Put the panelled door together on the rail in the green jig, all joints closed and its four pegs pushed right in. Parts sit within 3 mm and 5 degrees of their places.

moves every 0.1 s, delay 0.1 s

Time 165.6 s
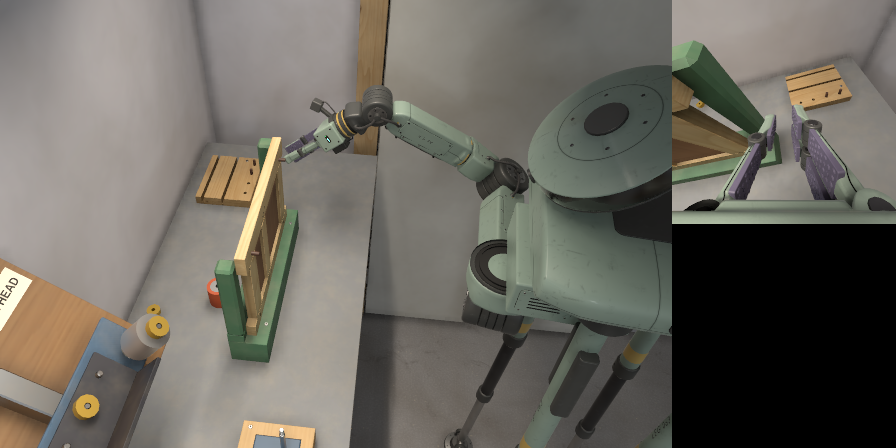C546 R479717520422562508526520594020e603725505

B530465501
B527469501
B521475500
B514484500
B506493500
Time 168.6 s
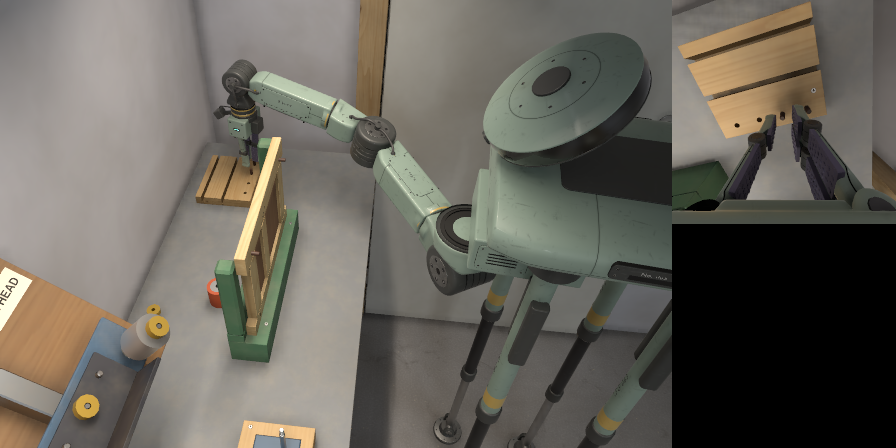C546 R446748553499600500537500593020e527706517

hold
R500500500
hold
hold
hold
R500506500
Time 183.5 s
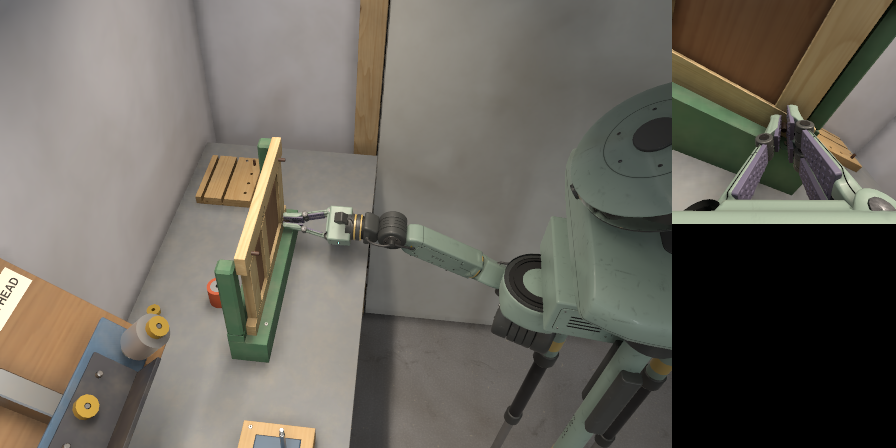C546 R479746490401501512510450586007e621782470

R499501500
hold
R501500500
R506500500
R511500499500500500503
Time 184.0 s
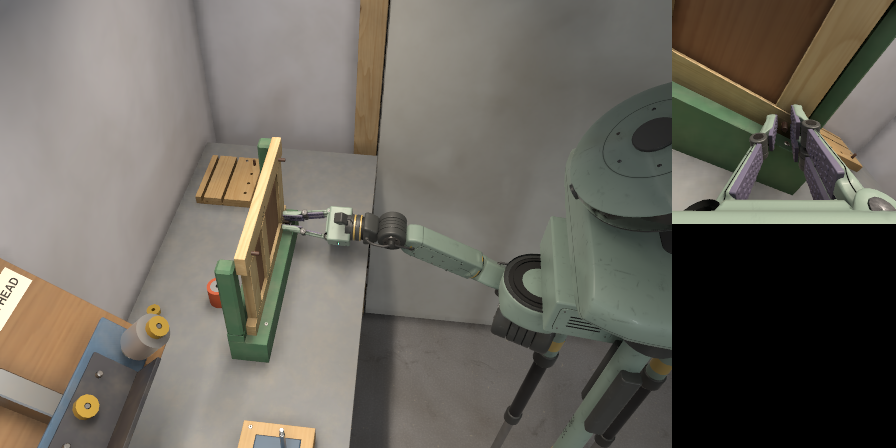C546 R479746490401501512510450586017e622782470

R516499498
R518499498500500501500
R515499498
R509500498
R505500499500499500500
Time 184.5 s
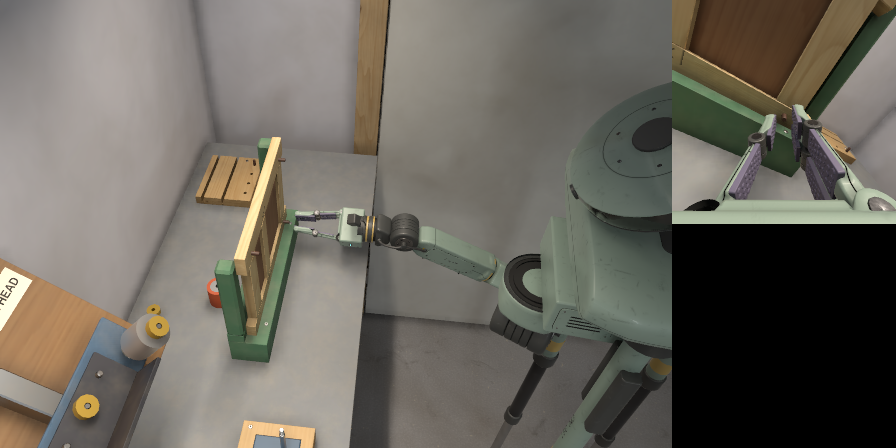C546 R487746489401500512510450586020e630782467

R503500499
hold
hold
hold
hold
R501499502500500497500
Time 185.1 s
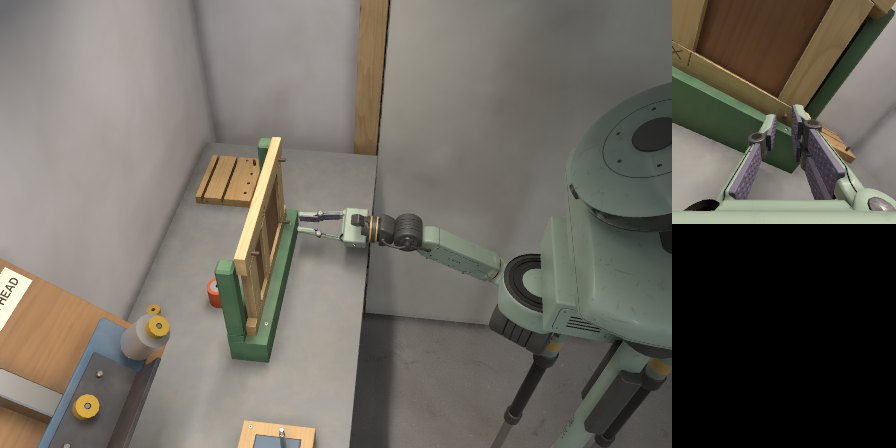C546 R488746488401500511510450586020e631781467

R502499504500500494500
R504500506499500490500
R504500507499499486500e506466523
R505500509498499484500e505456527
R505499511498499483500
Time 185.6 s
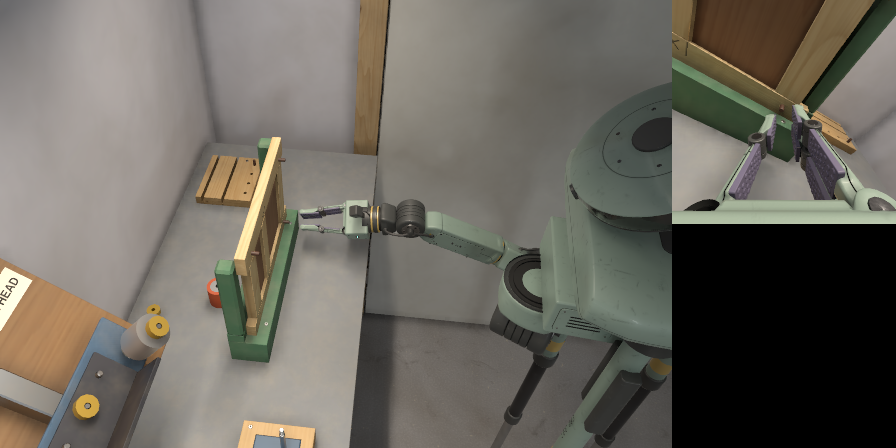C546 R489746491402518510500450587020e632772474

R505500511499500482500
R505499512499500481500
R504500512498499482500
R504499514498499482500
R503499515499500482500
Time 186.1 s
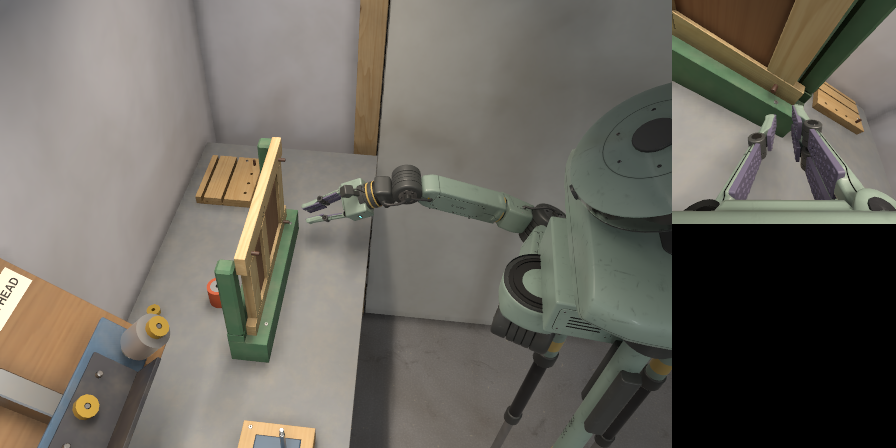C546 R492746498415552508482457588020e630742488

R503499516499500482500
R502500517498500482500
R501500519498500482500
R499500521498500482500
R498500523499500482500
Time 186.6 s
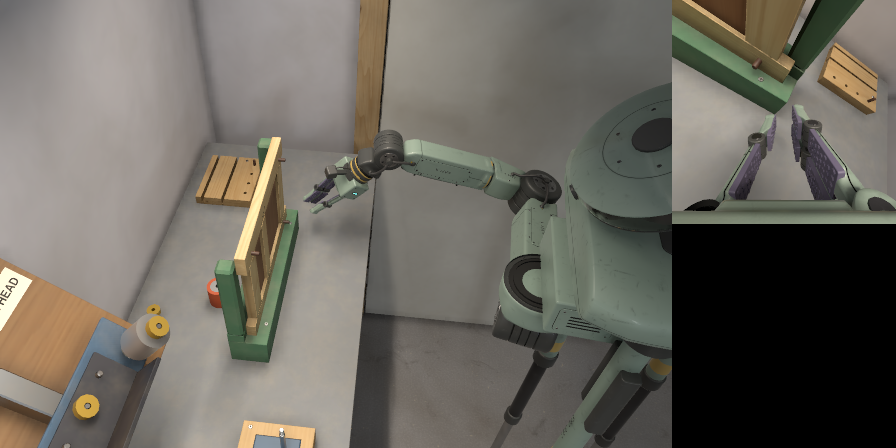C546 R493745507434575506470467589020e621726493

R496501525499501482500
R494501527499501482500
R493501526499501484500
R493501524499501486500
R494501518499501490500
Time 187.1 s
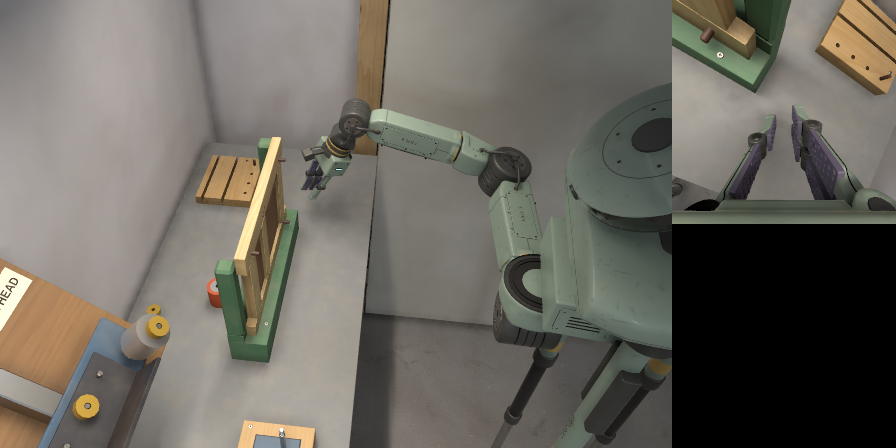C546 R490746522463593503462482591020e597710495

R496501512500501493500
R498501506
hold
R501501500500500500500
hold
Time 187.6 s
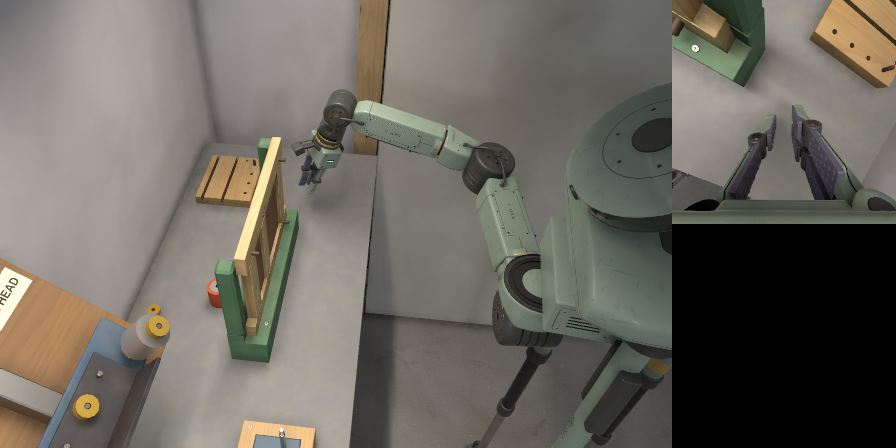C546 R489746525469595503461485591020e591708494

R500500500 B501499500
B508497500
B520492500
B534487500
B545482500
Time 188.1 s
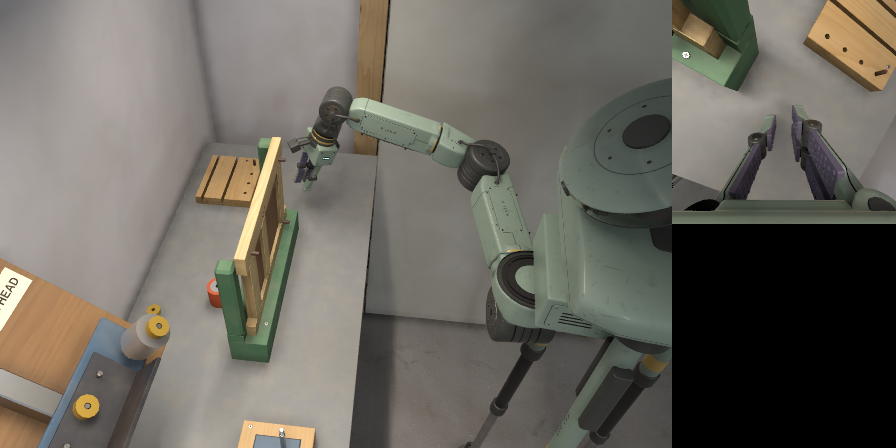C546 R482746529469595503461485591020e584708499

B553480500
B555479500
B552480500
B546482500
B535486500
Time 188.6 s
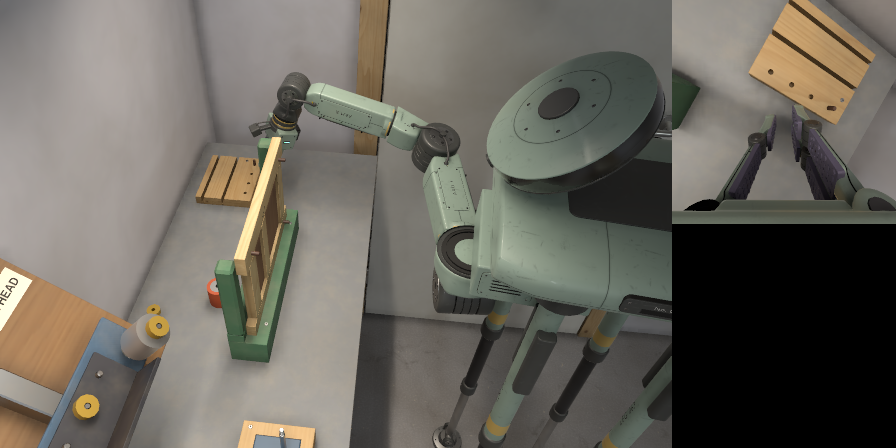C546 R457746546470595503461485591020e559708516

B521492500
hold
hold
hold
hold
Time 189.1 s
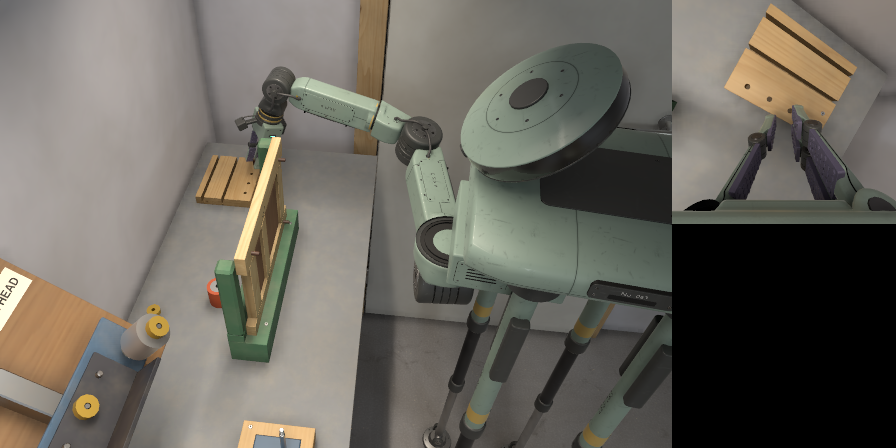C546 R452746549469595503461485591020e554708519

hold
hold
hold
R498501505500500497500
R495502512499500494500
R491502518499501490500
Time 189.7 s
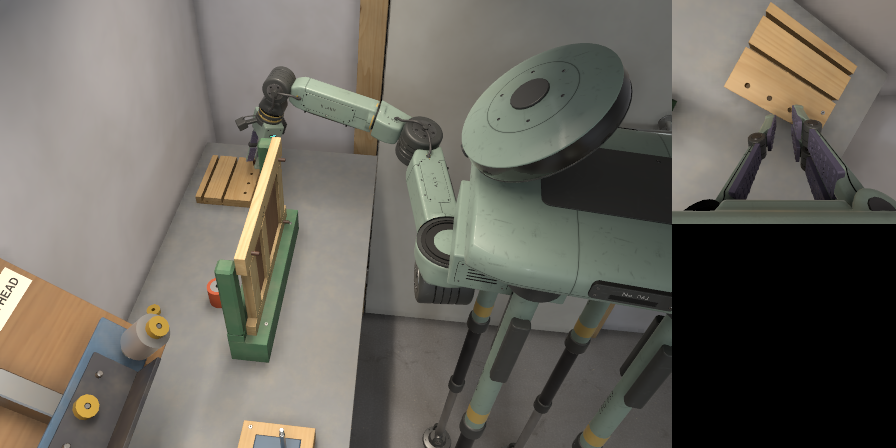C546 R452746550471596503461485591020e553708519

R490503522499501486500
R491504521499501485500
R493503518499501487500
R496501512500501491500
R498501505501500494500
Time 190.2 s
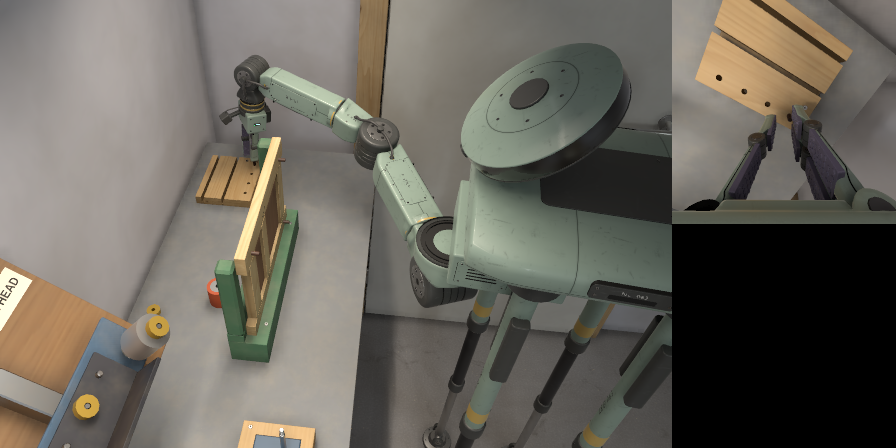C546 R448748561495600499461499592020e522705510

R499501503
R499500502500500498500
R499500501
hold
hold
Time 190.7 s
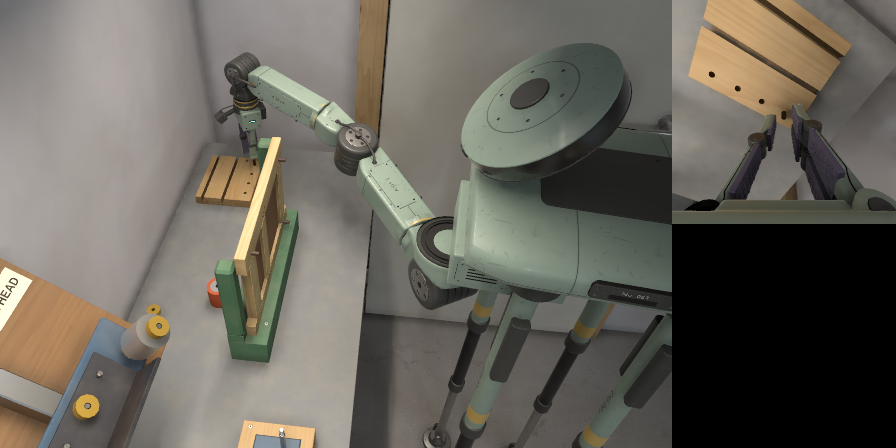C546 R447748562500600499460500592020e516705507

hold
hold
R499506500
R499511499
R500515499
R500514500
